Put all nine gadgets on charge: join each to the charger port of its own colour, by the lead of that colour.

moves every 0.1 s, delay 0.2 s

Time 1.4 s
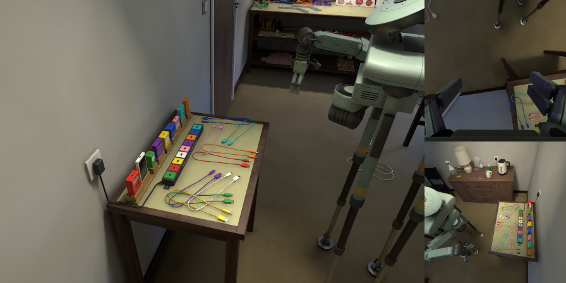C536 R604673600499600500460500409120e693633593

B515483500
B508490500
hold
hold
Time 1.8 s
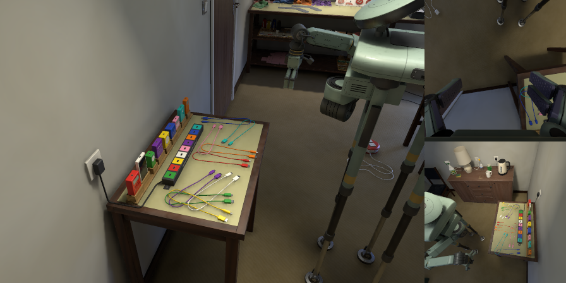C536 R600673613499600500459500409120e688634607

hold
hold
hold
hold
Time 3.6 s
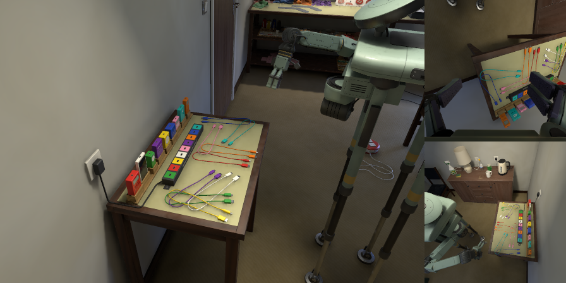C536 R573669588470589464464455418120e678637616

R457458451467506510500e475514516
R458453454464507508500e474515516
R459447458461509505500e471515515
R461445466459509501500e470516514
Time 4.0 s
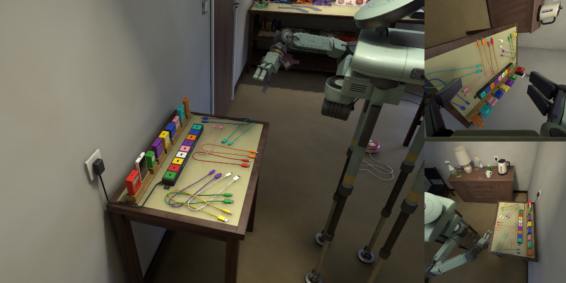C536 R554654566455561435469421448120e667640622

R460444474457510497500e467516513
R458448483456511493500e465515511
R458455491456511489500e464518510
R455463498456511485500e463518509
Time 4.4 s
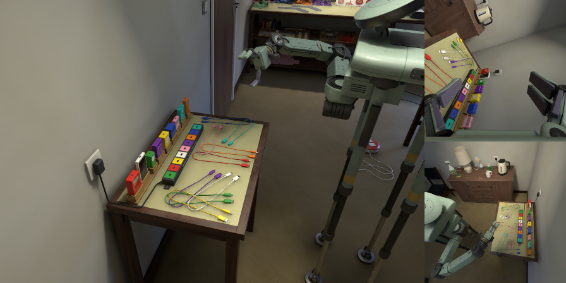C536 R536631550444515418465407507120e653645628

R454476505457511482500e462518506
R453489509459511478500
R454503510461512476500
R458516509465512474500e466518501
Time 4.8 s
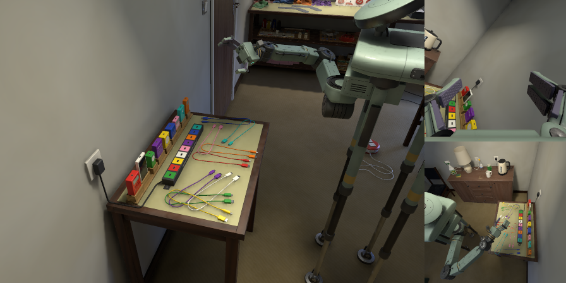C536 R517615549431480431452440564120e637651631

R462527508468513473500e467516499
R468534505474513474500e469512497
R472539501478513474500e467510495
R476542497483513474500e464505492
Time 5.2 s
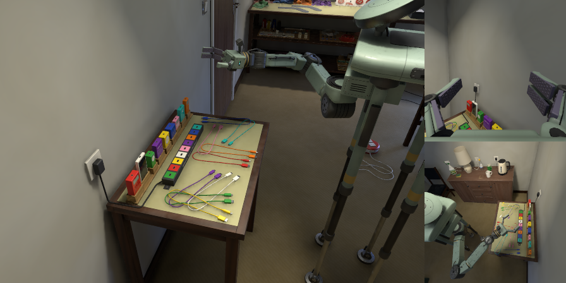C536 R498621552412482456455502589120e622657631

R481542492489513475500e464500491
R484539488494512477500e463495489
R487536484499510478500e458491483
R490532479503509479500e457489481
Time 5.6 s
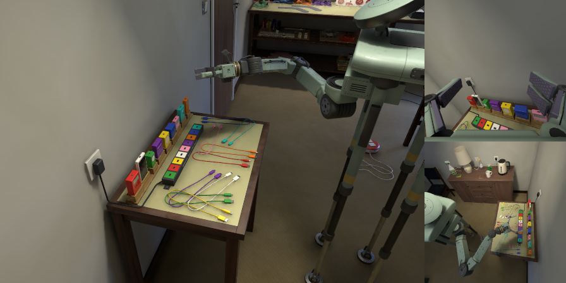C536 R488639551403509475481538590120e607660627

R494527477506507480500e457487477
R498522476508506482500e460484475
R502518475509505483500e462484473
R506514476509504485500e466487473
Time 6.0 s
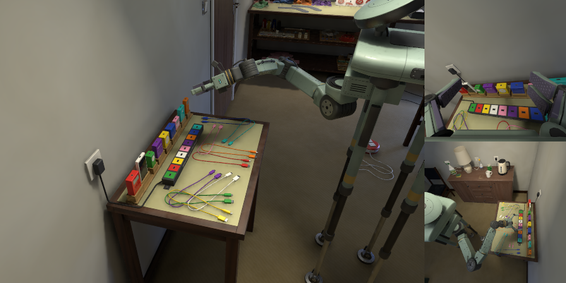C536 R483653542409539489505538592120e589656619

R509511479508503486500e471489474
R510509481508503488500e475489475
R511506482508502489500e477490475
R511504484508502490500e481490478
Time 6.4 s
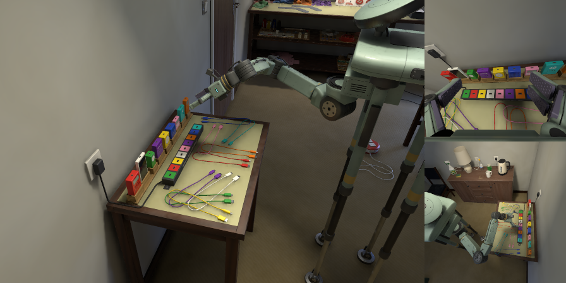C536 R486660532420560501518522596120e574650607

R511503487506501492500e485493481
R510502489505501493500e487495483
R508501491505501494500e490494486
R506500493504500496500e493496490
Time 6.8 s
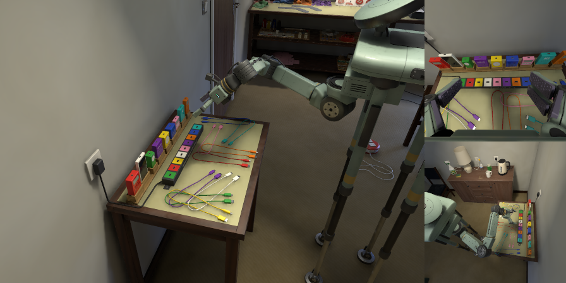C536 R491662525430570511523508597120e566647598

R505500496502500497500e495499493
R503501498501500498500
hold
R500500500
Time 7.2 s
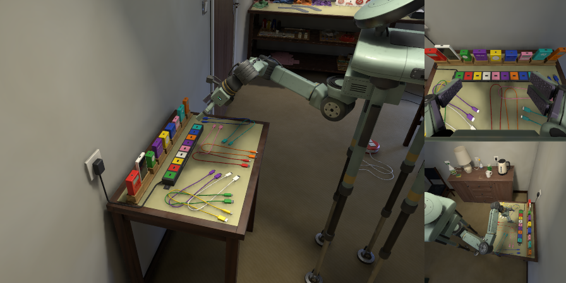C536 R494662522435574516524501597120e563645593

hold
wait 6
R501503510498504499460e506494505
R501506521496507497460e513491513
R502508530494510496460e516492516
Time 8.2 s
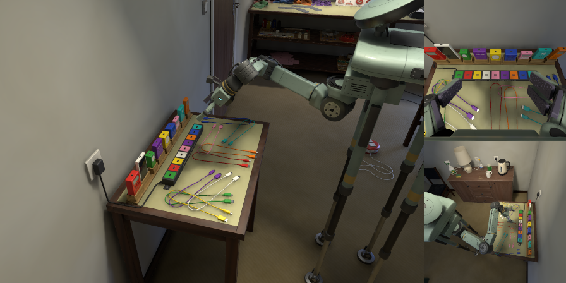C536 R494662522435574516524500597120e563645593

R503510534493513495460e519489517
R503511535493514494460e517495516
R503510535492514493460e512505514
R502510534492515493460e509508512
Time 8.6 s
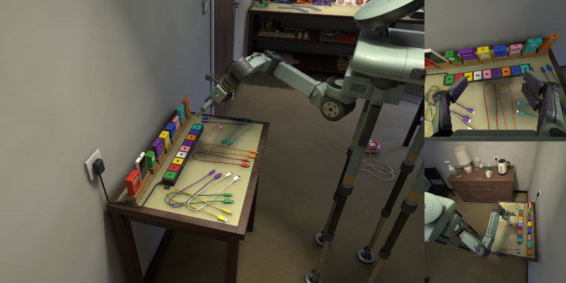C536 R495666534442579519539506592099e570641600

R502509532492515494463e512499511
R503509531492514494500e515494511
R503509531492514494500e513497510
R502509531492515494500e509505509
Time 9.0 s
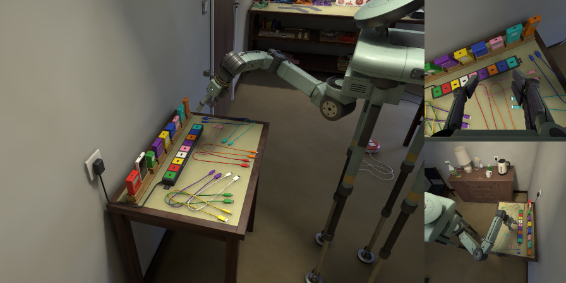C536 R496670549455587520559512580062e575642605

R502509531493515494500
R503509530493515494500e507505507
R503509530492514494500e512494507
R502509531492514494500e512494507
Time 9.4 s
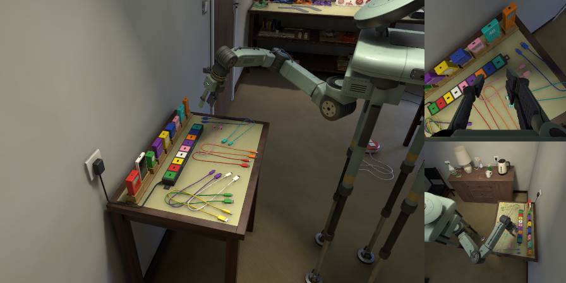C536 R497674562468593518576514563044e579644610

R502509532492515494500e508501506
R502510533492515494500e505508506
R503510533493514494500e505510506
R503510534493514494500e504509505
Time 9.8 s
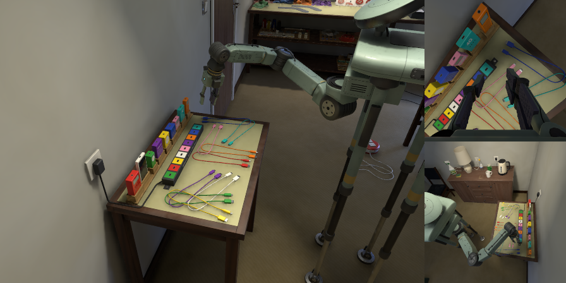C536 R498678576481597512590512543044e584643613

R502510535493513494500e503508504
R502509533494511495500e504507504
R502508529496509497500e505506504
R502507522e503503503
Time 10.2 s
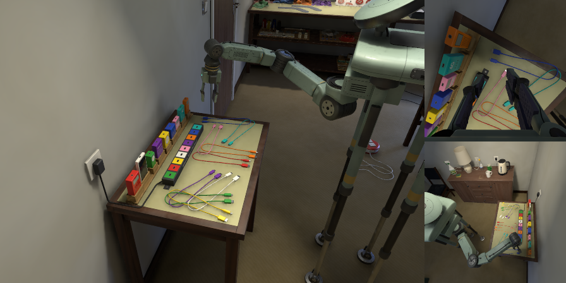C536 R498683591492600504597507521044e585647615

R501505517500505500500
R500502509499520500500
R500501503498537500500
R500500500498545500500e501497500
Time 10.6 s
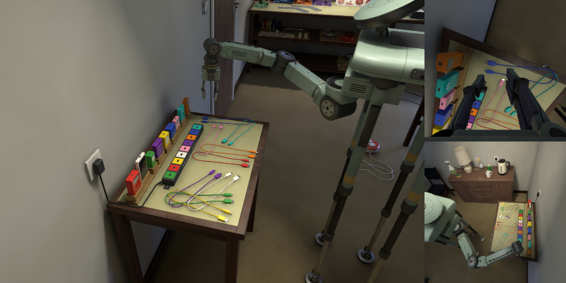C536 R499686602495600500599505511044e587649617

R500500500498547500500
R500500500498546500500
R500500500497547500500e501497500
R500500500497547500500
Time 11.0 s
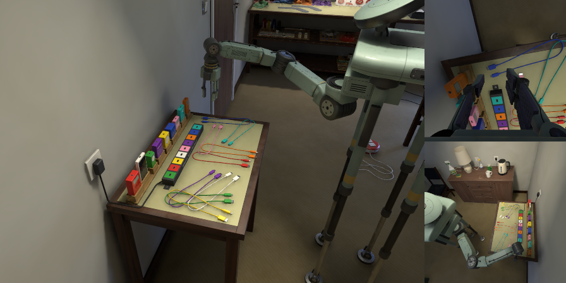C536 R499686602495600501587504451044e587648617

R500499500498547500500e503497500
R500500500498546500500
R500503500498543500500e502497500
R500518500499527500500
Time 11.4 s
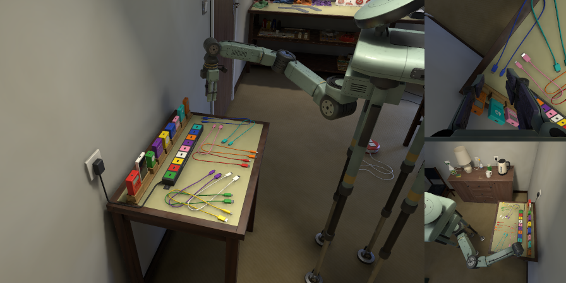C536 R499686602496600500533502406044e588647617

R500533500499510500500
R500537500
R500532500e502516504
R500522500e504508503
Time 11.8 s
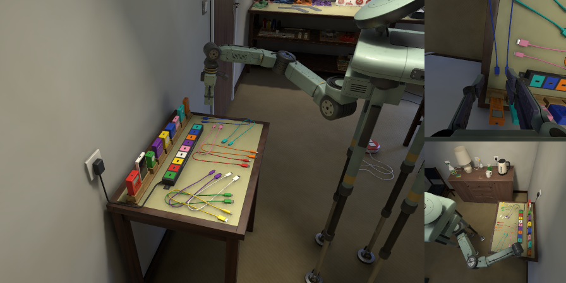C536 R499693602496600501492500400044e588650618

R500515500
R500506500
hold
hold
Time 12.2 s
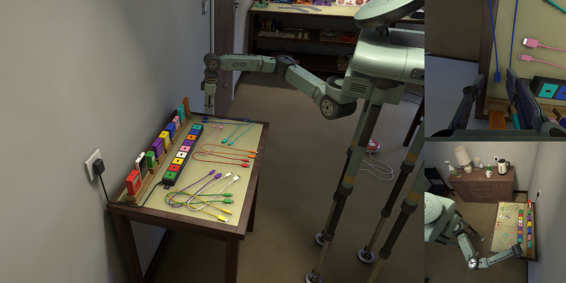C536 R499704602496600500492500400044e589655619

R500500500
hold
R498506499500500500483
R496515497501499500500
R495521497
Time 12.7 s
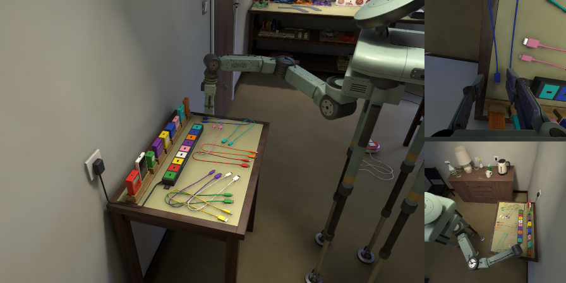C536 R499705602496600500492500400044e589656619

R496522498500499500500
R498519499
R500514500
R500507500
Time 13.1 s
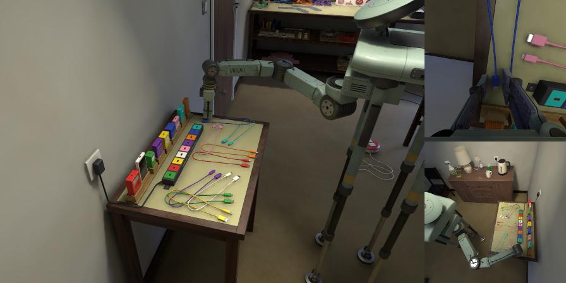C536 R497713601496600501494500400027e588660619

R500504500
hold
R500504500500499500473
hold
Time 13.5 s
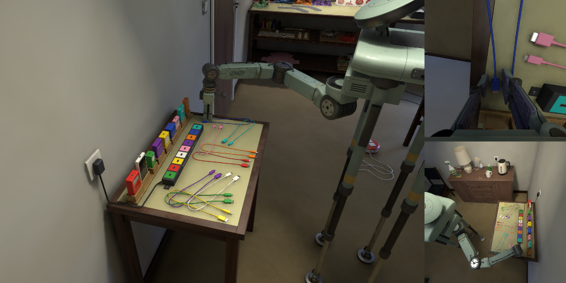C536 R497716601496600500494500400026e588662619

hold
hold
hold
hold
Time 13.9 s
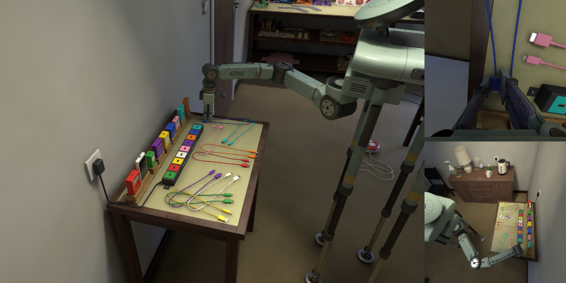C536 R497716601496600500495499400017e587662619

hold
hold
R500492502e501492500
R500480502e500486499
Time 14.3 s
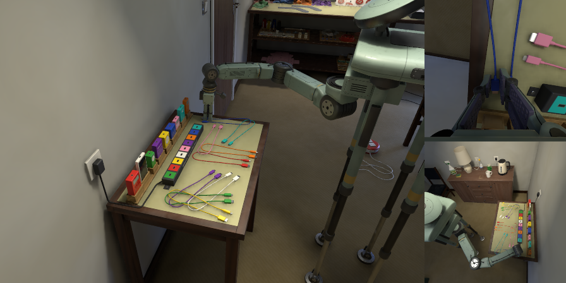C536 R497716601496600500495499400016e588662619

R500469500e499483498
R501466500e499484498
R500472500e500486498
R500481500500497500500
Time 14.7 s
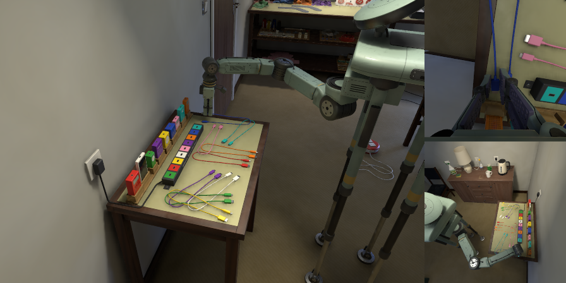C536 R497706601496600500495500400016e588658618

R499491500501481500500
R500496500502463500500
R500500500503456500500e500500500
R500501500503455500500
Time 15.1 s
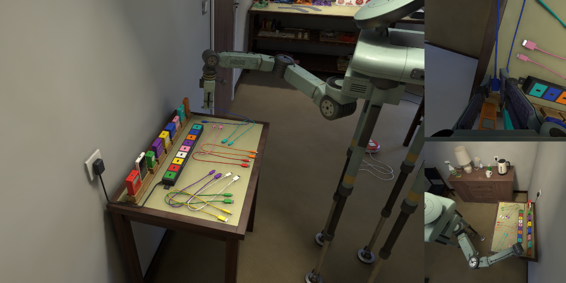C536 R497699601495600500515501401016e587653618

R500500500502455500500e499501500
R500500500502454500500
R500500500503454500500e500500500
R500501500503454500500
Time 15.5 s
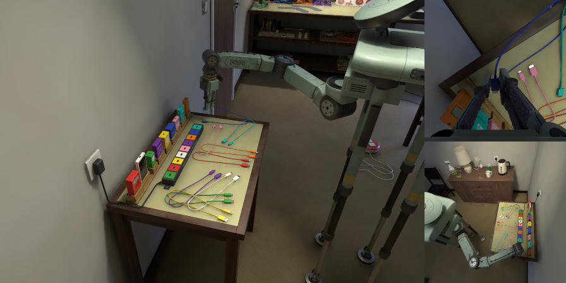C536 R497699601495600500575504434016e587654618

R500500500503454500500e499501500
R501498499502457500500
R507491493502473500500
R515484487503490501500e511491505
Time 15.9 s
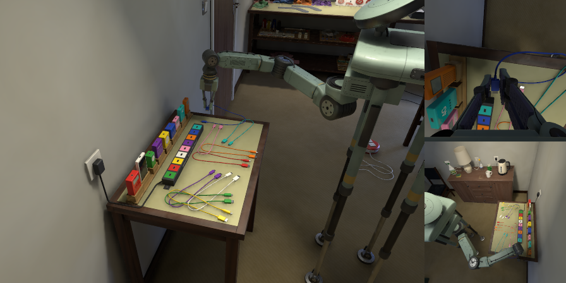C536 R497699601495600501600505498016e587655618

R521476481506493505500e519483508
R524471479509491508500
R525470478511490509500
R523472479512490509500
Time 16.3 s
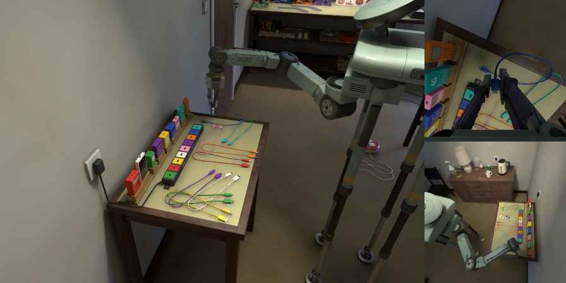C536 R504691595489599507598510520016e592651620

R522473479512490509500
R522473480512490509500e519481502
R521474481512490509500e519480501
R520475481511490509500e517483500
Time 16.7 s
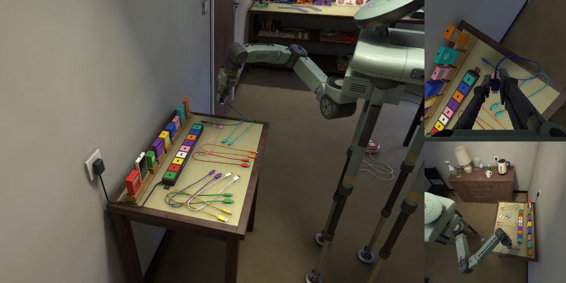C536 R515678586472594522591519537016e602644623

R519476482511489509500e516485499
R519476482512489509500
R519475482512490509500
R519475482512490509500
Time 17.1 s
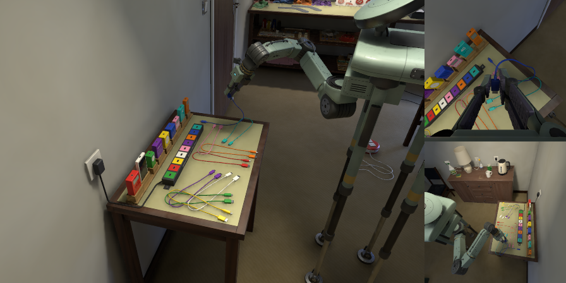C536 R524667578454583532580523555016e610636624

R518476482511490509500
R517475483511489509500
R516473484512489510500
R514471485512490510500e514490498
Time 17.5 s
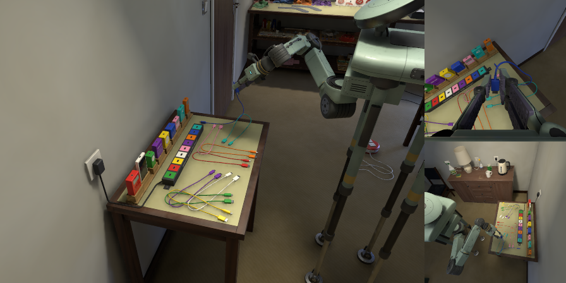C536 R533656570437569537567523571016e616630623

R510468486512490510500e512490497
R505466488512490509500e509494499
R503464489512489509500e509497500
R503461490512489510500
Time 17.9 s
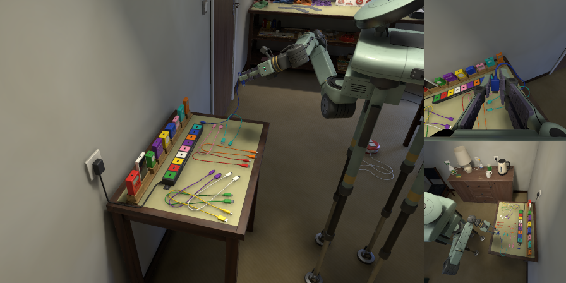C536 R538642563422551536551518584016e622626622

R506459493512489511500
R509457495512489510500
R510454497511491509500
R509450498509492509500
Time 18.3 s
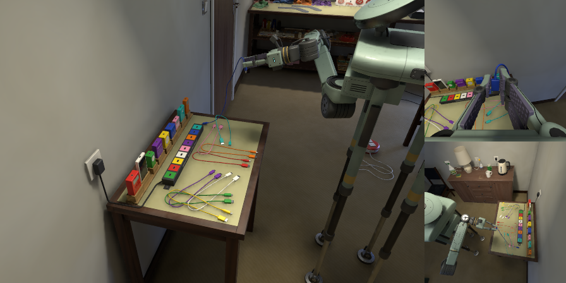C536 R540625560410532530534508594016e626626623

R505448499506495506500
R502449500e501483493
R500456499e500479490
R500463499e499483492
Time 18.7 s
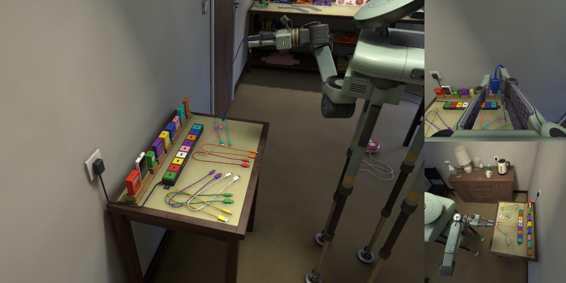C536 R544603559405520524524500597016e629627623

R500472500e497488493
R500481500e499493496
R500490501e500497498
Re501499500
